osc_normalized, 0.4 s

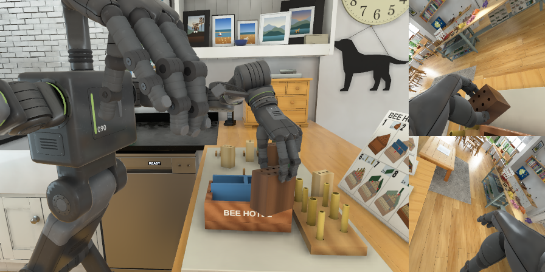R 456 -438 366, 0 0 -100, 97 -24 0, 96, tips 15 -12 123, 21 106 124, 4 106 125, -13 107 122, -28 104 102. L 549 -88 193, 1 0 -100, -69 72 0, 42, tips 20 -22 126, 21 -79 126, 3 -78 128, -10 -40 66, -22 -39 60. Base. Camera 595 -672 404, -32 92 -23, 95 32 -2

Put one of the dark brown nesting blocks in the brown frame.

[0.001, 0.003, 0.000, 0.000, 0.000, 0.000, -1.00, 0.000, 0.000, 0.000, 0.000, 0.000, 0.000, 0.000, 0.000, 0.000, 0.000, 0.000, 0.000, 0.000, 0.000, 0.000, -0.101, 0.409, 0.075, -0.008, 0.004, -0.439, 0.44, 0.000, 0.000, 0.000, 0.000, 0.000, 0.000, 0.000, 0.000, 0.000, 0.000, 0.000, 0.000, 0.000, 0.000, 0.000, 0.000, 0.000, 0.000]
